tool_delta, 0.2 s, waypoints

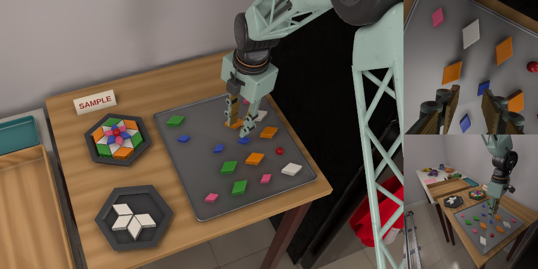R 145 951 738, -1 100 -1, 66 0 -75, 40. Camera 1026, 3 81 59, 100 -4 0

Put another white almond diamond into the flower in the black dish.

R555492502501502491500
